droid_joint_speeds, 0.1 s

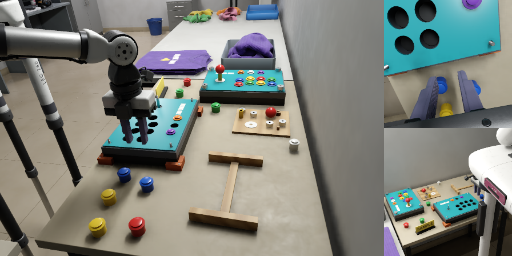R joints 68 107 -98 122 -80 74 -47, 645 -57 97, 0 -1 -100, 99 15 0, 30. Torso joints 609. Base. Camera 1004 -554 480, -33 78 -52, 93 35 -7

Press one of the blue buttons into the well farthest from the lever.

[0.36, -0.04, -0.08, 0.06, -0.10, -0.06, -0.30, 0.73, 0.000, 0.000, 0.000, 0.00]
